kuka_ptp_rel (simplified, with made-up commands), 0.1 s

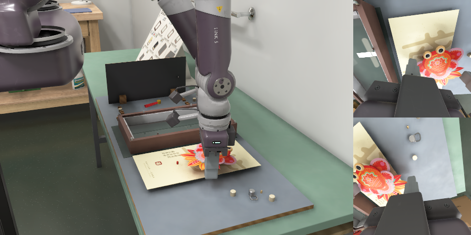R joints 6 46 48 80 -2 5 12, 392 -226 65, 0 0 -100, -28 -96 0, 0. L joints -34 62 44 40 0 34 18, 446 -76 64, 0 0 -100, -28 -96 0, 0. Torso joints 829. Base. Camera 100 -819 524, 30 85 -44, 94 -33 0

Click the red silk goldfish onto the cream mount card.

R: PTP_REL {A1 -1.33, A2 -0.13, A3 0.24, A4 0.09, A5 2.16, A6 -0.25, A7 2.95}
L: PTP_REL {A1 0.96, A2 1.34, A3 -1.28, A4 -1.04, A5 -0.14, A6 0.97, A7 -4.63}
